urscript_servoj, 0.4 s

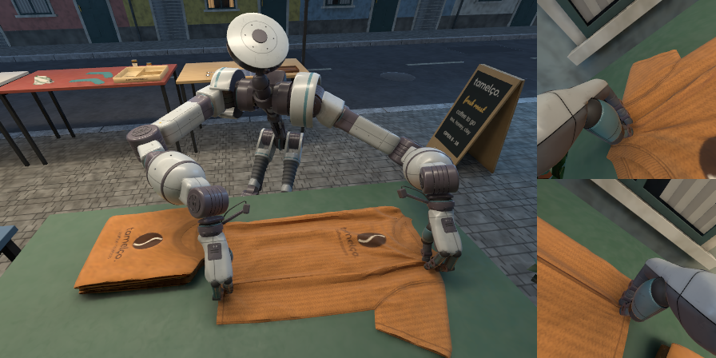R joints 121 16 -85 79 -121 63 -136, 899 130 22, 0 0 -100, 91 42 0, 0, tips 21 45 154, 30 61 154, 5 61 154. L joints 32 66 23 105 52 -79 27, 648 679 22, 0 0 -100, -91 -41 0, 0, tips 20 -45 153, 28 -65 155, 6 -64 154. Torso joints 271. Base. Camera 1234 371 690, -76 -25 -60, -30 95 -2
servoj([2.1048, 0.2864, -1.4901, 1.3837, -2.1072, 1.1028, -2.3823]) # right
rq_move(255) # right
set_thumb([0.021, 0.045, 0.154]) # right
set_index([0.030, 0.061, 0.154]) # right
set_middle([0.005, 0.061, 0.154]) # right
servoj([0.5570, 1.1433, 0.3946, 1.8297, 0.9017, -1.3764, 0.4791]) # left
rq_move(255) # left
set_thumb([0.020, -0.045, 0.153]) # left
set_index([0.028, -0.065, 0.155]) # left
set_middle([0.006, -0.064, 0.154]) # left
set_torso([0.271])
set_base([0.000, 0.000, 0.0000])

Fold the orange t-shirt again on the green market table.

servoj([2.1244, 0.3078, -1.4816, 1.4292, -2.0961, 1.1319, -2.3687]) # right
set_thumb([0.026, 0.082, 0.138]) # right
set_index([0.028, 0.038, 0.144]) # right
set_middle([0.007, 0.051, 0.149]) # right
servoj([0.5404, 1.1491, 0.4434, 1.8569, 0.9170, -1.4167, 0.4782]) # left
set_thumb([0.026, -0.079, 0.139]) # left
set_index([0.029, -0.042, 0.144]) # left
set_middle([0.007, -0.054, 0.149]) # left
